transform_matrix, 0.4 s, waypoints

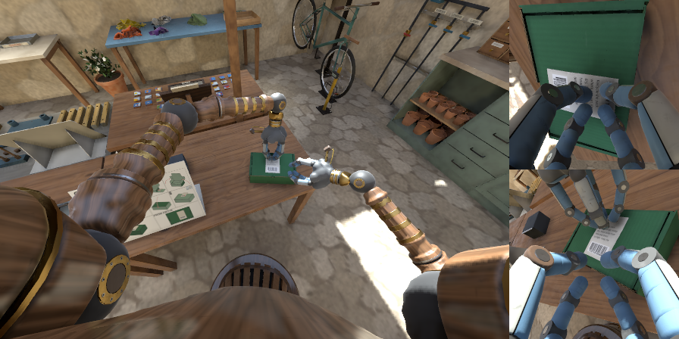R 581 -135 958, 44 77 -47, -17 -44 -88, 33, tips 0 -26 179, 26 0 179, 0 26 179, -26 0 179. L 694 -29 905, -30 -1 -95, 63 75 -21, 22, tips 0 24 182, 17 0 179, 0 -17 179, -21 0 181. Base. Camera 109 5 1627, 56 6 -83, 10 -99 0
right matrix: 0.882 -0.168 0.440 0.581 -0.466 -0.442 0.766 -0.135 0.066 -0.881 -0.468 0.958; gripper: 0.033; thumb: 0.000 -0.026 0.179; index: 0.026 0.000 0.179; middle: 0.000 0.026 0.179; ring: -0.026 0.000 0.179
left matrix: -0.714 0.634 -0.297 0.694 0.667 0.745 -0.012 -0.029 0.214 -0.207 -0.955 0.905; gripper: 0.022; thumb: 0.000 0.024 0.182; index: 0.017 0.000 0.179; middle: 0.000 -0.017 0.179; ring: -0.021 0.000 0.181
base: 0.000 0.000 0.000

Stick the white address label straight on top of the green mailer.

right matrix: 0.873 -0.195 0.447 0.584 -0.485 -0.447 0.752 -0.165 0.053 -0.873 -0.485 0.977; gripper: 0.044; thumb: 0.000 -0.033 0.179; index: 0.034 0.000 0.179; middle: 0.000 0.034 0.179; ring: -0.034 0.000 0.179
left matrix: -0.743 0.663 -0.096 0.668 0.666 0.746 -0.003 -0.035 0.069 -0.066 -0.995 0.908; gripper: 0.018; thumb: 0.000 0.019 0.179; index: 0.018 0.000 0.179; middle: 0.000 -0.018 0.179; ring: -0.018 0.000 0.179
